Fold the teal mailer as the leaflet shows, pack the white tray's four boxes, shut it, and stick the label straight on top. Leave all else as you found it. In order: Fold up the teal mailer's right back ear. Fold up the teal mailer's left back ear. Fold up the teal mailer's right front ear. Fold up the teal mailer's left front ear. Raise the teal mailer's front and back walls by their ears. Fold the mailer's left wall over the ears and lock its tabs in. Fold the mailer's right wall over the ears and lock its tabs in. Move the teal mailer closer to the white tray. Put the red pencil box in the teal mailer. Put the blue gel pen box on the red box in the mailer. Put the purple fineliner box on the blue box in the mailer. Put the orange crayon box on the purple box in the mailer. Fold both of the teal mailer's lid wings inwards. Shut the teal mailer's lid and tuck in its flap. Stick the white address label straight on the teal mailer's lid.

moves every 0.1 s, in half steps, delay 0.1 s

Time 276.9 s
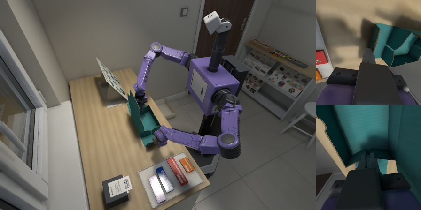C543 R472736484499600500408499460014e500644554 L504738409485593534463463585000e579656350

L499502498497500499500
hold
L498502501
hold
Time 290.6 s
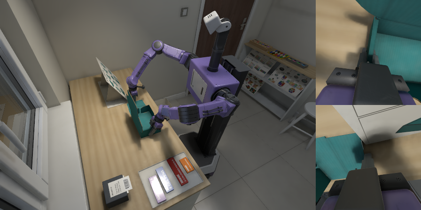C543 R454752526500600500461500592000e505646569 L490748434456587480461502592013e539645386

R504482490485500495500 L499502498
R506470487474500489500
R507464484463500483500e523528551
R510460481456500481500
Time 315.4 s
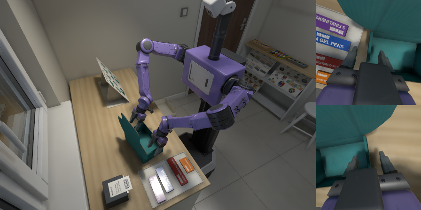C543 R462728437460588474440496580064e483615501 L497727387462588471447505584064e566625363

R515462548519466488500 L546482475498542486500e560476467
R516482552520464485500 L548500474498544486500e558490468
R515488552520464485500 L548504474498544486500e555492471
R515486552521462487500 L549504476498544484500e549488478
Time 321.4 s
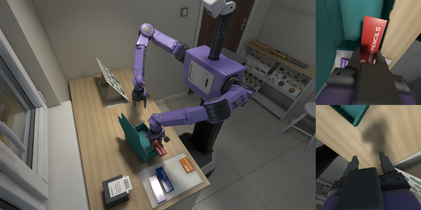C543 R473714470500600500400500508064e484604532 L499726399501600500585499553046e562620368

L404502578499492503500
L421502562499494503500
L450502537501496502500
L476500516501498502500
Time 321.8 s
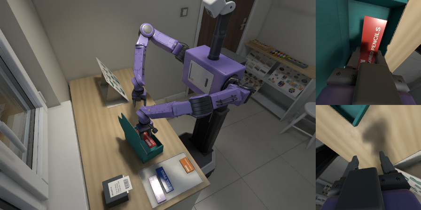C543 R472714470500600500400500508064e484604532 L483726412500600500582500557046e550627382

L494500502
hold
hold
hold
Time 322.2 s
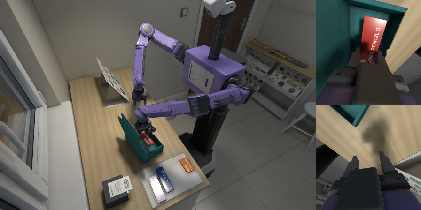C543 R473714470500600500400500508064e484604532 L482726414500600500582500557046e548628385

hold
L499526498
L499556498
L500586500
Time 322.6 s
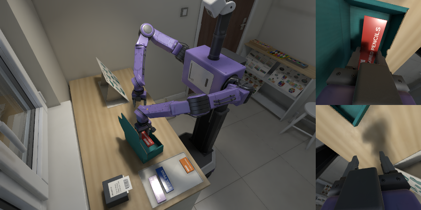C543 R473714470500600500400500508064e484604532 L482730413500600500582500557046e547631386

L500596500
L500590500e490568519
L500578500e497562514
L500554500
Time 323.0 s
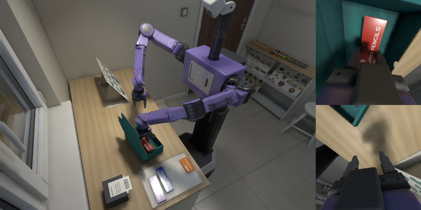C543 R472714470500600500400500508064e484604532 L481746413500600500582499557046e546642389

L500534500
L501516502
hold
hold
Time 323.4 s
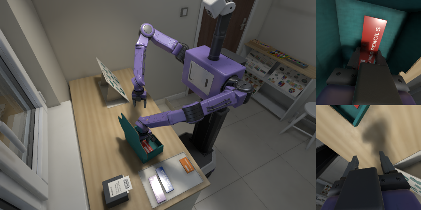C543 R473714470500600500400500508064e484604532 L481750414500600500582500557046e545646390

hold
L500500500500500500518
hold
hold
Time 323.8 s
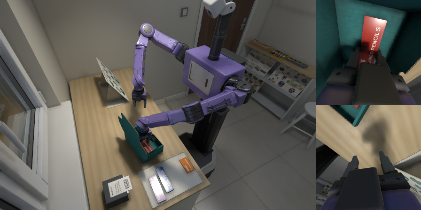C543 R473714470500600500400500508064e484604532 L482750414500600500582500557063e545646390

hold
L502494499
L501472497
L499444498
L499410498
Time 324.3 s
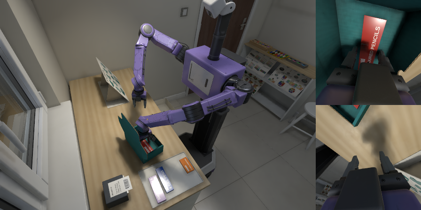C543 R473714470500600500400500508064e484604532 L482748413500600500582500557064e546645390

L503390497
L514388477e528418456
L531402455502504499500
L549438424502506499500
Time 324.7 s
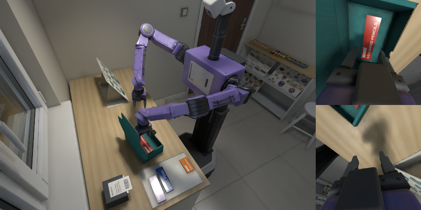C543 R472714470500600500400500508064e484604532 L483728410499600500582501557064e549628382

L561470404501508497500
L567496393499510498500e563480427
L568506391499510498500e570492427
L567512389500510500500e571500430
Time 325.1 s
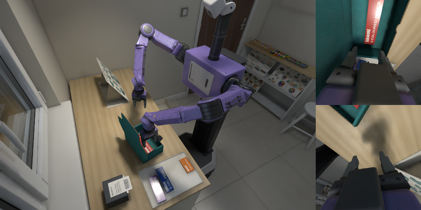C543 R473714470500600500400500508064e484604532 L492724395499600500585501553064e557623373

L565516390499510498500e569504440
L563520388499510498500e567508447
L561524389499510498500e565516452
L558530388500510500500e564526455
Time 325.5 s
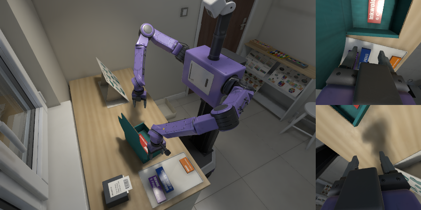C543 R473714470500600500400500508064e484604532 L503727376500600500588500547064e569624361

L554532392500510500500
L547528403500508500500
L539524420500506500500
L523514450500504500500
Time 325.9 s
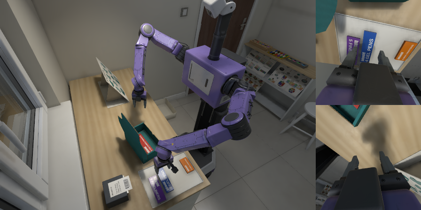C543 R473714470500600500400500508064e484604532 L512732357499600501591500542064e579628354

hold
hold
L500500500
hold
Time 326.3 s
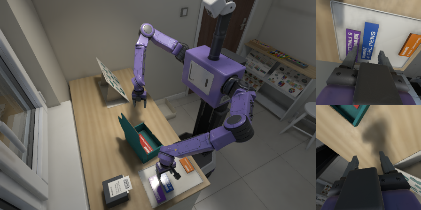C543 R473714470500600500400500508064e484604532 L514734353500600501591500541064e582629352

L500502504500500500493
L490516523
L480534547497500499500
L469552568497498499500e447530524
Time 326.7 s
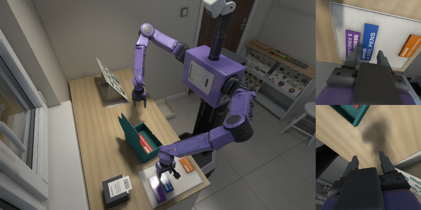C543 R473714470500600500400500508064e484604532 L513735355500600501591500541057e581630353

L465562574e443534529
L473558556e452536526
L486550529e468530517
L496538506
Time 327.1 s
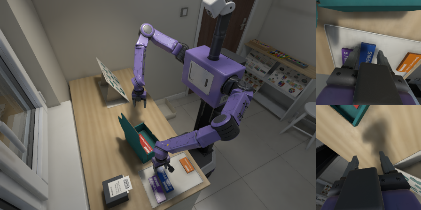C543 R472714470500600500400500508064e484604532 L508745366500600499591500542057e572635358

L501530502
L501518497
hold
L500500500
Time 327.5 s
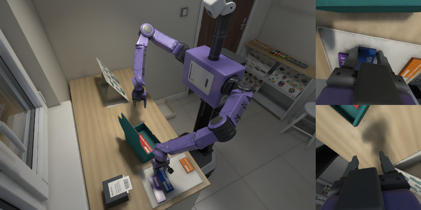C543 R473714470500600500400500508064e484604532 L508750366500600500591500542057e570639359

hold
hold
L500500500500500500479
hold
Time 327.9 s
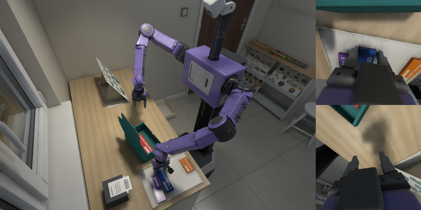C543 R473714470500600500400500508064e484604532 L508750366500600499591500542057e570639359

hold
hold
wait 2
L500470500
L501438502
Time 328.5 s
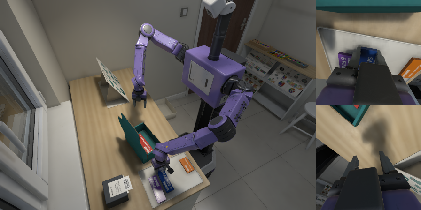C543 R473714470500600500400500508064e484604532 L508750366500600500591500542044e570638359

L495400509500498500500e523434488
L491386521e519430494
L473396552500492500500e499438509
L459424581499488498500e469452530
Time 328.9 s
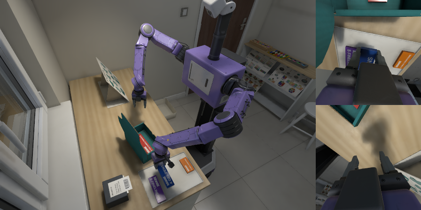C543 R473714470500600500400500508064e484604532 L507734368499600499590501543044e573630357

L442456607501486497500e440474548
L432478616501488497500e425490560
L427490618500490500500e425504565
L426500616500492500500
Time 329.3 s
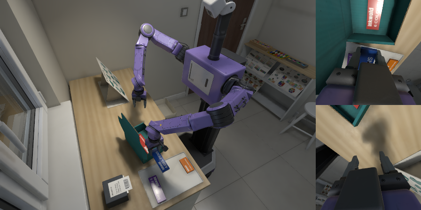C543 R472714470500600500400500508064e484604532 L498726386501600500587500550044e565623364

L426502616501492502500
L425504614501492502500
L424502617501492502500e436532588
L425502614499494503500e442536592
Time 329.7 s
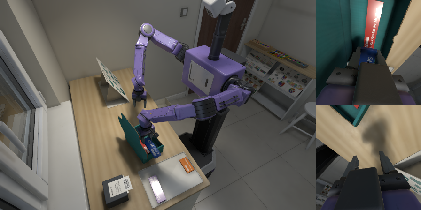C543 R473714470500600500400500508064e484604532 L485726406501600500584500554044e552626378

L433502602499494503500e453540586
L445502583
L464502551501496502500
hold
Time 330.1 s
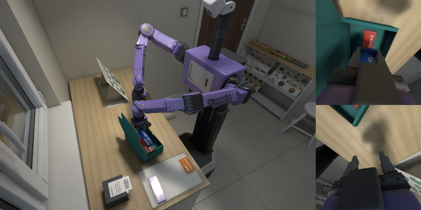C543 R472714470500600500400500508064e484604532 L474727424500600499582500557044e544633394

hold
hold
hold
hold
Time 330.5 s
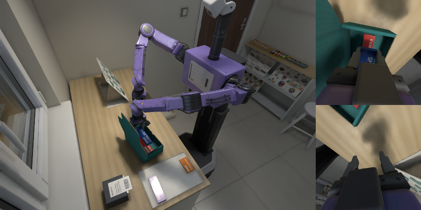C543 R473714470500600500400500508064e484604532 L473727426500600500582500557044e543635397

hold
L500524500
L500550500
L502578499
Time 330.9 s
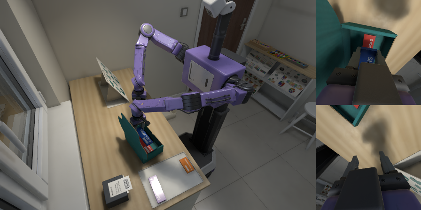C543 R473714470500600500400500508064e484604532 L473729426500600500582500557044e543635397

L500586500
L500582500
L500568500
L500546500
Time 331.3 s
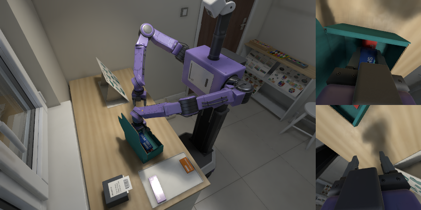C543 R472714470500600500400500508064e484604532 L473743426500600500582500557044e542645401

L500528500
L500514500
hold
hold
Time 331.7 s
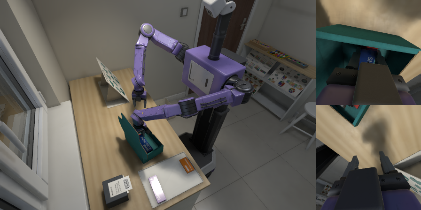C543 R473714470500600500400500508064e484604532 L473748425500600499582501557044e542650404

hold
L500500500500500500500
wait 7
L500500500500500500520
hold
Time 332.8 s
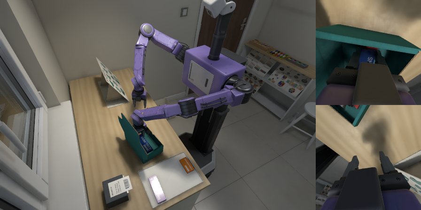C543 R473714470500600500400500508064e484604532 L473748426500600499582501557044e542650404

hold
hold
hold
L500482500
L502458499
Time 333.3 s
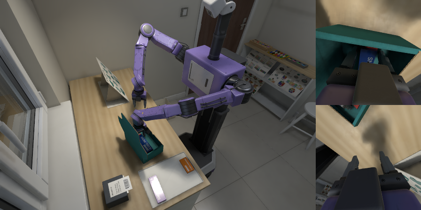C543 R473714470500600500400500508064e484604532 L473748426500600499582501557064e542650404

L501422497
L505396496
L516392476
L536408449501504497500e526414431
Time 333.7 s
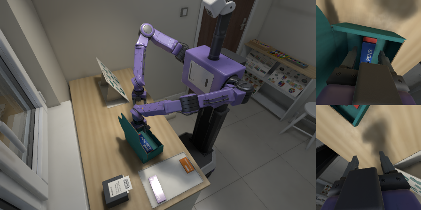C543 R473714470500600500400500508064e484604532 L474732425499600499582501557064e542636398

L556440419e540432413
L568470401501506497500e552448406
L575492392e558462408
L576500389499506498500e562474413
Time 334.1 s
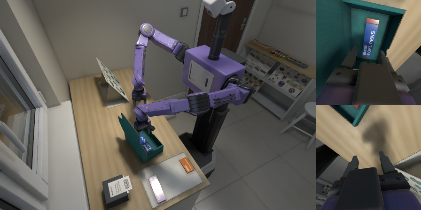C543 R473714470500600500400500508064e484604532 L482725412499600500583501555064e548627386

L576502389499506498500
L574502390499506498500
L574504390500506500500
L574502388500506500500
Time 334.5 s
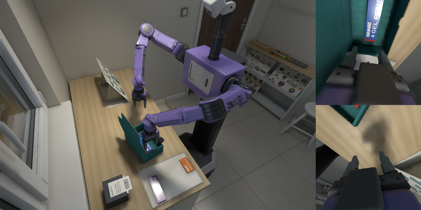C543 R473714470500600500400500508064e484604532 L495725392500600499585501553064e558622371

L571504387499506498500e575498440
L561506385499506498500e573510445
L547514382499508498500
L530520376500510500500
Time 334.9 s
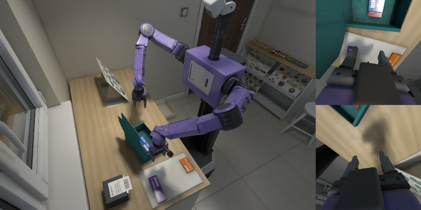C543 R473714470500600500400500508064e484604532 L506726372500600499587501549064e571621360

L507528374499510498500
L487532376499512498500
L475534389499512498500
L470530404500510500500
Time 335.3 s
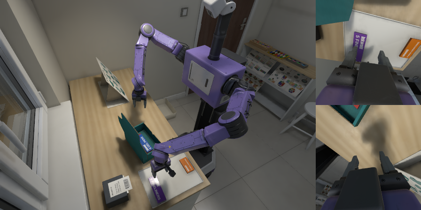C543 R473714470500600500400500508064e484604532 L507730351501600500590500543064e577628356

L478520434499506503500
L488510464
hold
hold
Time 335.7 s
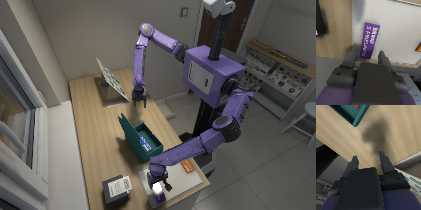C543 R473714470500600500400500508064e484604532 L503734339500600500592500540064e573636357

hold
hold
hold
L500522500500502500500
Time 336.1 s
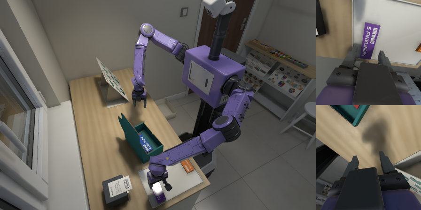C543 R473714470500600500400500508064e484604532 L503734340500600499592501540064e573636357

L500546500
L500568500502504499500e484552513
L499568498e484556513
L501556497e487546512
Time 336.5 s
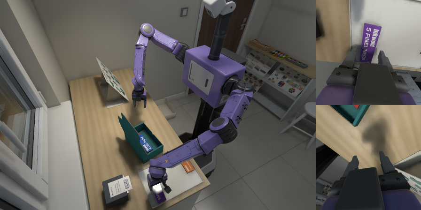C543 R473714470500600500400500508064e484604532 L503743339500600500592500538064e571643359

L502540499e490532508
L502526499
L501520502
L498512501
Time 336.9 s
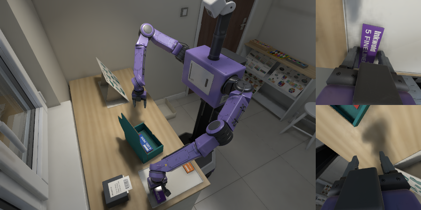C543 R473714470500600500400500508064e484604532 L503749339500600500592500538064e570647360

hold
hold
hold
L502500499500500500476
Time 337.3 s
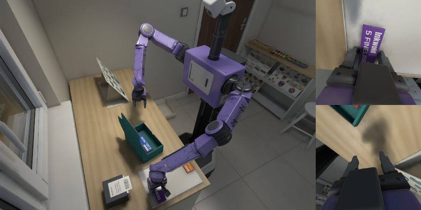C543 R473714470500600500400500508064e484604532 L503750339500600500592500538064e569648361

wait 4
L500500500500500500490
hold
hold
L500470500
L501438502
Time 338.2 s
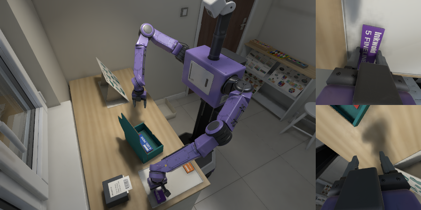C543 R473714470500600500400500508064e484604532 L503750339500600500592500538048e569648361

L502400510
L509388529499498498500e535414475
L518400562499494498500e540416477
L527426595501490497500e533422487
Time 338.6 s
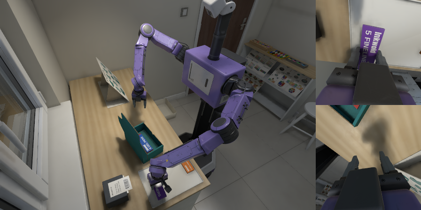C543 R473714470500600500400500508064e484604532 L503737341499600500592501539048e573637357

L527456621502488499500e518436497
L517474633502488499500
L494486636502488499500
L474494633501488497500
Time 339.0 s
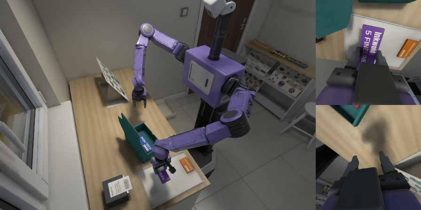C543 R473714470500600500400500508064e484604532 L508726359499600500590501544048e578625355

L451498630501490497500e431492547
L436502625502490499500
L428502620500492500500
L423502615501492502500
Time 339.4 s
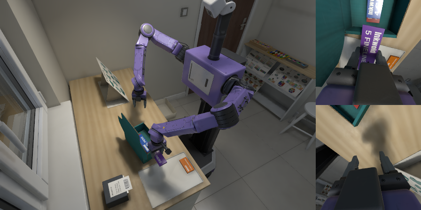C543 R473714470500600500400500508064e484604532 L501726382501600500586499550048e567622363

L424502617501492502500
L427502613501492502500e430526578
L433502602500492500500e445528572
L446502584
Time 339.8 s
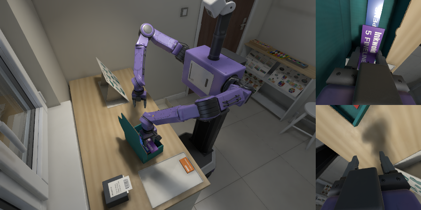C543 R473714470500600500400500508064e484604532 L489726402501600500584499555048e553624377

L465500553501496502500
hold
hold
hold
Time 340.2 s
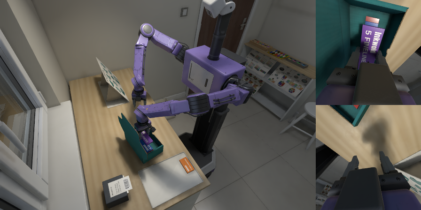C543 R472714470500600500400500508064e484604532 L482727414500600500582500557048e548628386

hold
L500522500
L500546500
L501570502
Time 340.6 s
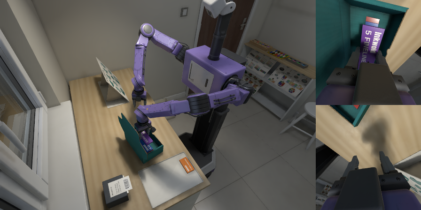C543 R473714470500600500400500508064e484604532 L482727413500600500582500557048e548628386

L500576500
L500570500
L500556500
L500536500
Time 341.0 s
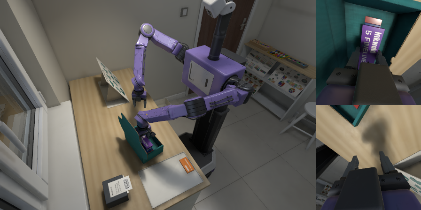C543 R473714470500600500400500508064e484604532 L482740414501600500582499557048e546637389

L500522500
L502512499
hold
hold
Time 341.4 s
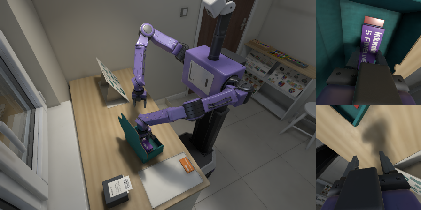C543 R473714470500600500400500508064e484604532 L482745414500600500582500557048e545640390

L500502500500500500516
hold
hold
hold
